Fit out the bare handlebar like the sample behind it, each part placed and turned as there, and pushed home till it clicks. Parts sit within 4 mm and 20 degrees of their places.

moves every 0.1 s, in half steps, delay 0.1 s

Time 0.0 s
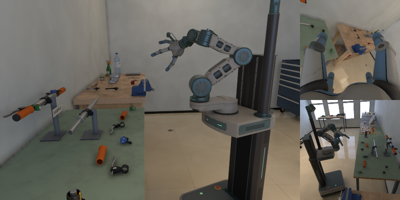C515 R522527614438543565576512564160t500407658i593500658m500593658r407500658e621526554

hold
B500500499
B501500495
B503500489
B505500482
B506500477
B507500473
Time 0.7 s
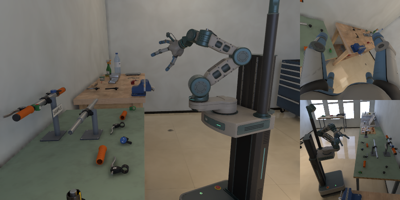C515 R522527616440543567578512562160t500407658i593500658m500593658r407500658e619526554

R500500502 B508500468
B509500463
B511500459
B512499454
B513499449
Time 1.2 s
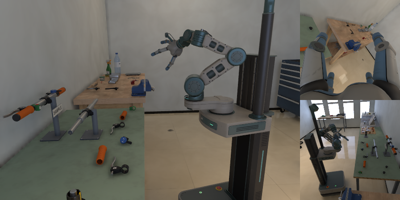C515 R524527627449543574585512551160t500407658i593500658m500593658r407500658e612526553

B514499446
B515499443
R500500500 B516499439
B517499435
B518499432
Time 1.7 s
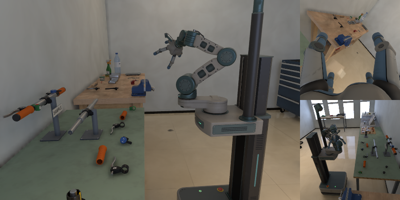C515 R531527645466543584594512532160t500407658i593500658m500593658r407500658e601526553

B519499428
B519498426
R501500502 B520498423
B520498423
B521498422
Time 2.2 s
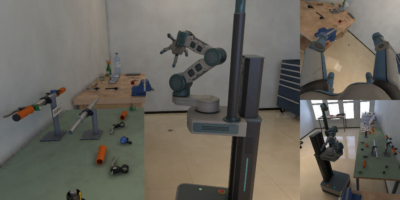C515 R545527664491543590599512504160t500407658i593500658m500593658r407500658e586526556

B521498420
B521498418
B522498417
B522498417
B521498418
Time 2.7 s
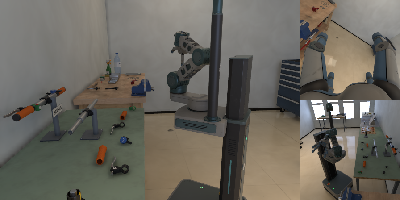C515 R566527681520543588595512473160t500407658i593500658m500593658r407500658e571526565

B521498418
B522498418
B521498419
B521498421
B520498423
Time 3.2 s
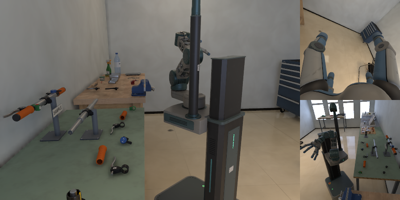C515 R592527690547543577582512444160t500407658i593500658m500593658r407500658e560526579

B520498425
B519498427
B518498429
B517498432
B517498435
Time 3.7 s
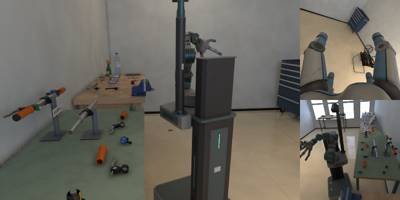C515 R617527690567543560562512422160t500407658i593500658m500593658r407500658e554526593

B516498439
B515498443
B514498446
B513498450
R498500501 B512498455
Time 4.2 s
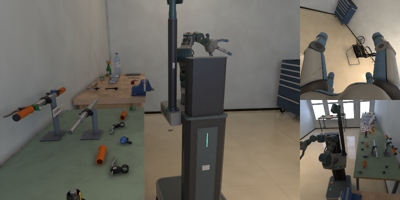C515 R637527685580543542541512410160t500407658i593500658m500593658r407500658e553526606

B510498459
B509498464
B508498468
B507498473
B505499478
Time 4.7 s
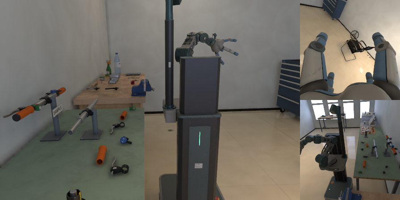C515 R648527680585543529527512404160t500407658i593500658m500593658r407500658e553526615

B504499483
R498500501 B502499487
R499500503 B501499491
B498499495
B491499498
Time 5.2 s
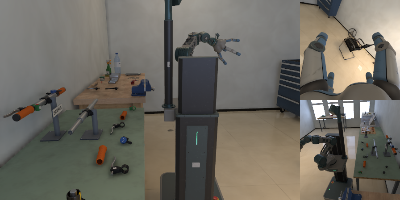C515 R652527678587543525522512403160t500407658i593500658m500593658r407500658e554526618

B479499498
B468499493
B459500488
B451500488
B444501489
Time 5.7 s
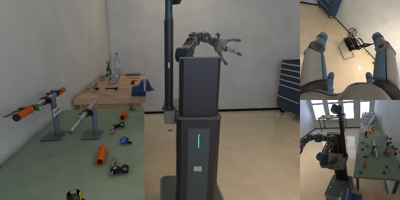C515 R651527666586543526523512403160t500407658i593500658m500593658r407500658e553526604

B439501489
B436502490
B436502492
B437502494
B441502496
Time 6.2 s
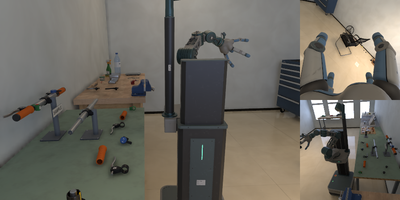C515 R650527630587543525522512403160t500407658i593500658m500593658r407500658e551526570

B446502497
B454502498
B462502500
B472502501
B483502502
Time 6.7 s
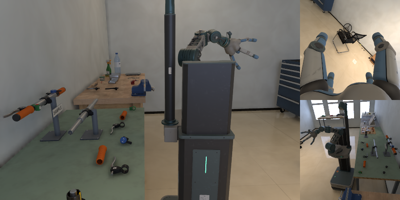C515 R649527601587543524521512403160t500407658i593500658m500593658r407500658e550526542

hold
hold
hold
hold
B500500500
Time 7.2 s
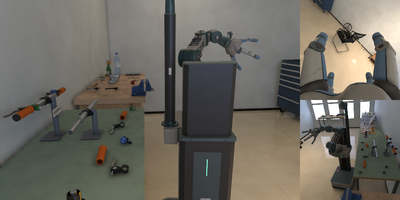C515 R648527598587543524521512403160t500407658i593500658m500593658r407500658e549526538

E506501
E523502
E548504
E577507
E603509
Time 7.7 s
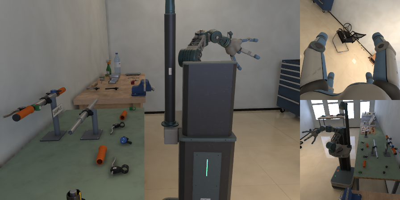C515 R648527598587543524521512403160t500407658i593500658m500593658r407500658e549526538

E627511
E645513
E659514
E666515
E667515
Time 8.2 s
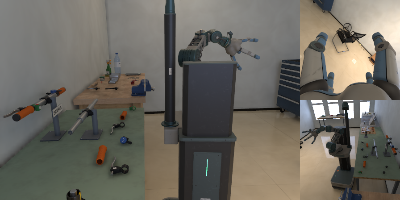C515 R648527598587543524521512403160t500407658i593500658m500593658r407500658e549526538

E661514
E650513
E633511
E611510
E584508
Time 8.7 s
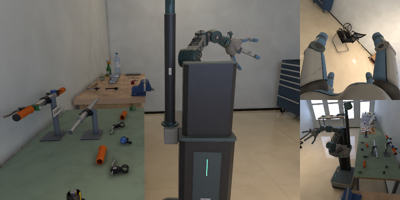C515 R648527598587543524521512403160t500407658i593500658m500593658r407500658e549526538

E554505
hold
hold
hold
hold
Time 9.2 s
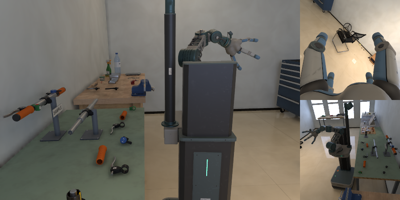C515 R648527598587543524521512403160t500407658i593500658m500593658r407500658e549526538

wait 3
Ri502500499r498500499
Ri510500495r490500495
Ri519500490r481500490
Ri518500490r482500490
Ri519500487r481500487
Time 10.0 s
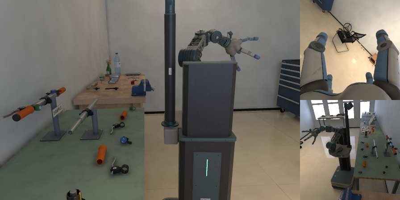C515 R648527598587543524521512403160t500407658i606500651m500593658r394500651e549526538

Ri515500488r485500488
hold
hold
hold
R495500517490490500500t500512500m500488500
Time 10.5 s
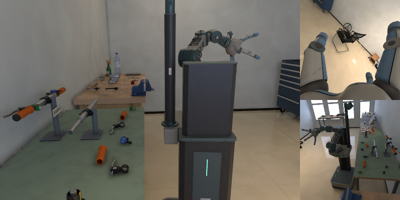C515 R648527598587543524521512403160t500407658i623500638m500593658r377500638e549526538

R490502538480480499500
R483504559469470497500t500511499m500489499
R477504572463464496500t500510499m500490499
R470506580459458494500t500512500m500489500
R466508582458454492500t500512500m500488500
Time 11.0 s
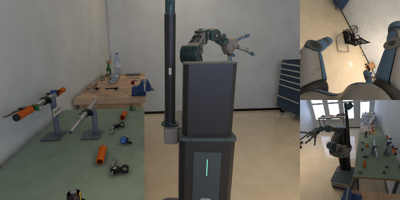C515 R644528611581549533544487411134t500424657i624500638m500577657r376500638e551521540

R462508583458454492500t500513500m500488500
R458510582460454490500t500512500m500488500
R454512580460452488500t500512500m500488500
R451514577462452488500t500512500m500488500
R447514575462450488500t500512500m500488500
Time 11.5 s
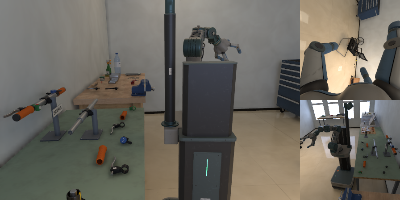C515 R633531633569557544572453449096t500444657i624500638m500559658r376500638e555513547

R445514574464450488500t500512500m500488500
R440518570464450488500t500512500m500488500
R438518569465450485500t500511500m500488500
R434520567467448483500t500505500m500488500
R431522564467448483500t500504500m500494500
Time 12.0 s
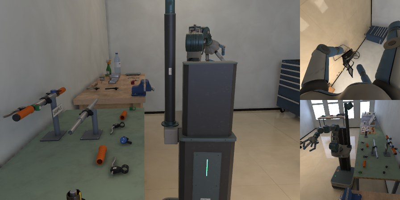C515 R617536653554567551576435504060t500462657i624500638m500542658r376500638e558507555

R430522558467448485500t500501500m500499500
R426524556469446485500t500507498i499500501m500491497r501500501
R423524553471446482500t500501500i500500501m500498500r500500501
R421526549471446482500
R418528545473446482500t500497501i501500500r499500500
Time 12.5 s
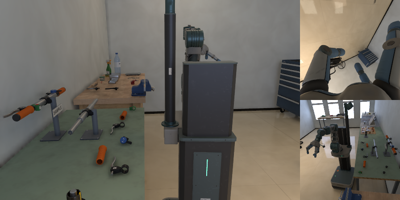C515 R597542669539575553550434556048t500467657i624500638m500534657r376500638e560503565

R418528543473444482500
R415528538475444482500
R412532534475444482500
R410532530477442481500
R417530525479446483500
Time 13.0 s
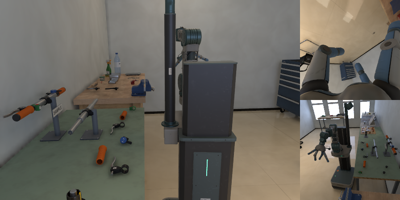C515 R574551679526583550501448585051t500465657i624500638m500535658r376500638e558500576

R448518514486466490500
hold
R500500500
hold
R494502501498496500500
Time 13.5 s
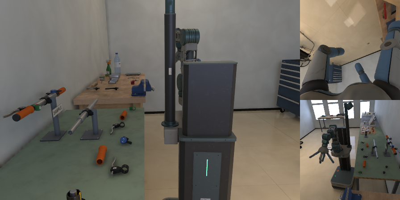C515 R565554682521585548480456588052t500465657i624500638m500535658r376500638e556500581

R463514508491476493500
R429528513484454486500
R409538512479444481500
R406538509479440481500
R408538504481440483500
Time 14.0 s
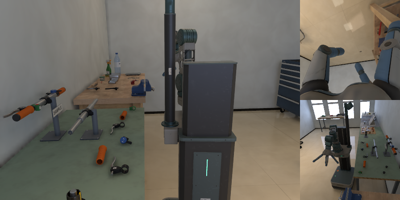C515 R549561684515589543448471580052t500465657i624500638m500535658r376500638e553500586

R407538501481440485500
R406540497481440485500
R408540492481440485500
R409542486483440484500
R410542484484438486500
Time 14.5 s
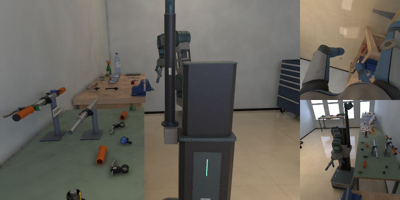C515 R524571683508594532410493542052t500464657i624500638m500535658r376500638e545501596

R410542480484438486500
R413542475484438486500
R414544469484438488500
R415544465484438488500
R417544462484438488500
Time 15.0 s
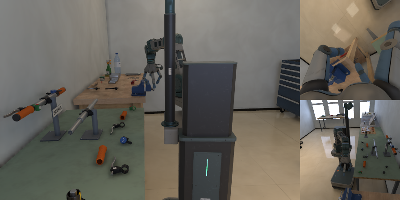C515 R500583677505598520401508485052t500464657i624500638m500535658r376500638e535505603

R419546460484438490500
R424546455482438491500
R428546453484438490500
R429544450484440490500
R436542451485444492500
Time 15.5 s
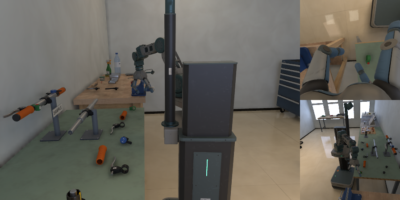C515 R479596665507599508427510432052t500464657i624500638m500535658r376500638e522511607

R451534459487454494500
R464528465491464497500
R471522470491472497500
R474520474491474497500
R474520476493476497500
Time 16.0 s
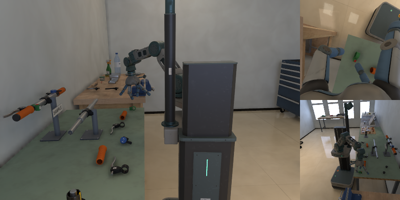C515 R468604655510599501458505409052t500464657i624500638m500535658r376500638e512516608

R478516477493478497500
R488508486496486499500
hold
hold
hold
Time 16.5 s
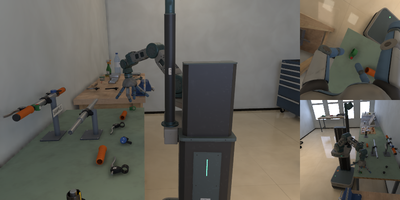C515 R464607651512599498470502404052t500464657i624500638m500535658r376500638e508518608

R490506489500504500500
R483510480500506500500
R485508484
hold
hold
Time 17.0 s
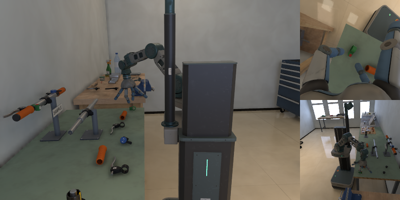C515 R461608648512599498468502405052t500464657i624500638m500535658r376500638e507519607

hold
R499516496t500505500m500495500
R497534494
R499540494t500505500m500495500
R501538496t500505500m500495500
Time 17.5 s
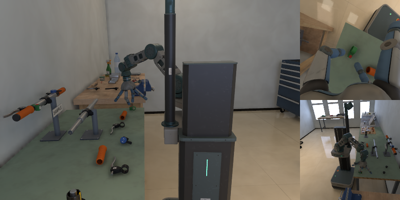C515 R461613648512599498468502405043t500469657i624500638m500531658r376500638e506520607

R504534497t500505500m500495500
R504530499t500505500m500495500
R502520500t500505500m500495500
Rt500505500m500495500
Rt500505500m500495500
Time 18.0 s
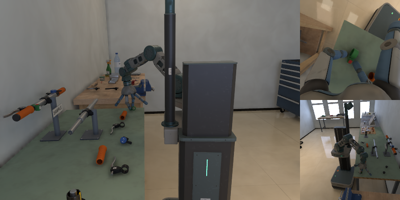C515 R462620647512599498468502405029t500476658i624500638m500524658r376500638e504522609

Rt500505500m500495500
Rt500505500m500495500
Rt500505500m500494500
Rt500505500m500494500
Rt500505500m500494500
